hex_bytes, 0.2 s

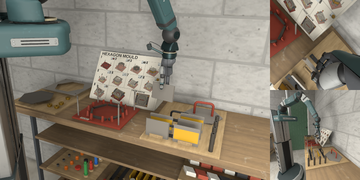R 130 355 983, -20 80 -57, 26 60 75, 0, tips 20 58 115, 23 71 98, 5 74 105. Base. Camera 553, 1 35 94, 100 -3 0

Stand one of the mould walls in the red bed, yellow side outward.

9EF86977A8017F87F4FEF800800800800800800800800800800800800
